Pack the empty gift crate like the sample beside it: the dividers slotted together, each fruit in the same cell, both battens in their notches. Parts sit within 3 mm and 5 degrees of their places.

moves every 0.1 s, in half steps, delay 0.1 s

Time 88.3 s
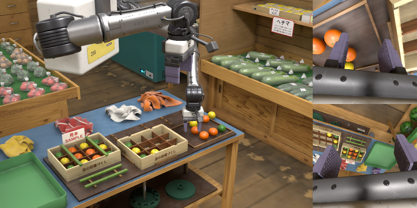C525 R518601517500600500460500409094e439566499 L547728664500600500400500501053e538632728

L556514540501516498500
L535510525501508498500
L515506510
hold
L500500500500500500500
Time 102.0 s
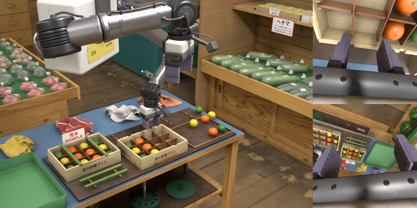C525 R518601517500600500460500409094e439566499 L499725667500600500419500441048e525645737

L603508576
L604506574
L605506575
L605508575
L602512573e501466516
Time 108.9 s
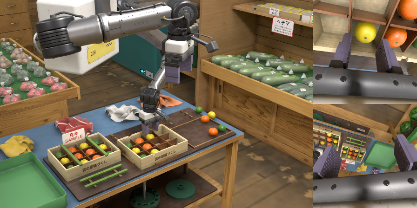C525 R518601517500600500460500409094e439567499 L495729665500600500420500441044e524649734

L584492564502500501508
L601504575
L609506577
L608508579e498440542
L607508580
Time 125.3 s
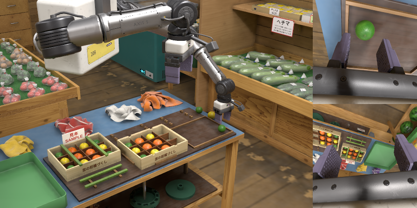C525 R518601517500600500460500409094e439567499 L585731691500600500419500441048e537632731

hold
L500514500
L501528498
L499536497
L501536498
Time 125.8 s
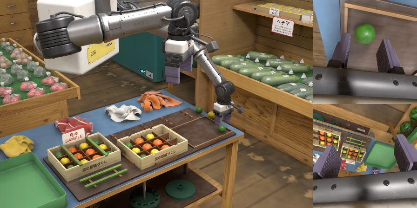C525 R518601517500600500460500409094e439567499 L585735691500600500419500441048e537634729

L500528500
L500518500
L500508500
hold
hold
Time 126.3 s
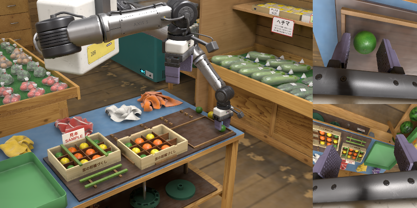C525 R518601517500600500460500409094e439567499 L585741691500600500419500441048e536639725

L500500500500500500485
hold
hold
hold
hold
hold
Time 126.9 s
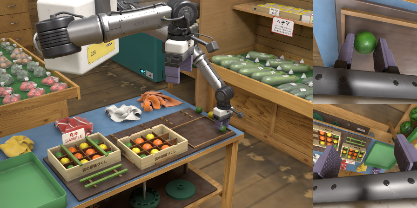C525 R518601517500600500460500409094e439567499 L585741691500600500419500441035e536639725

hold
hold
L500484500e505482507
L500466500
L498440499
L488426494
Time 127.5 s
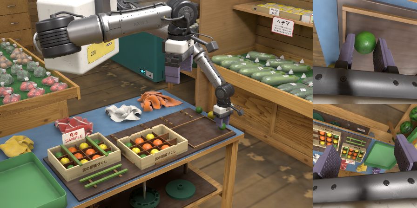C525 R518601517500600500460500409094e439566499 L585736691500600500419500441035e537636727

L464432474
L438452454
L413478437
L402494429e504496497
L397500424e505508487
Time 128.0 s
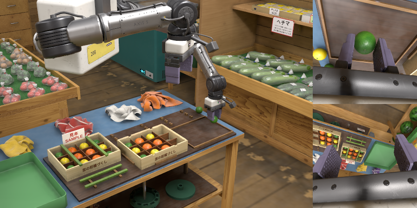C525 R518601517500600500460500409094e439566499 L570723680500600500419500441035e536627736

L399500425e504518479
L398502427
L398502427
L401500426
L404502430
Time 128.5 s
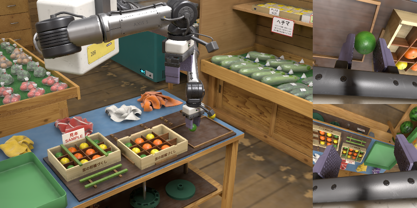C525 R518601517500600500460500409094e439567499 L542723660500600500419500441035e537632730

L417512439
L436526453e497536453
L464540474
L487550491
L497546501
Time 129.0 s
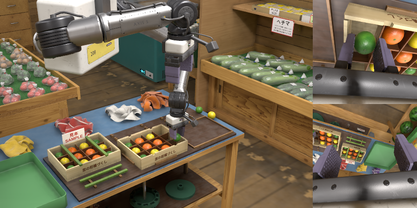C525 R518601517500600500460500409094e439566499 L525730648500600500419500441035e536642719

L500534500500502500500
L503518499
hold
L500500500
hold
hold
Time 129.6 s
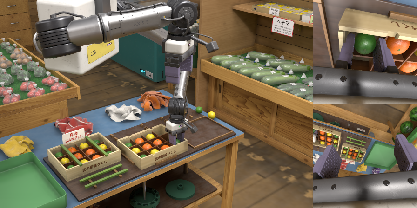C525 R518601517500600500460500409094e439566499 L525736648500600500419500441035e535646716

L500500500500500500504
hold
hold
hold
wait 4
L500482500
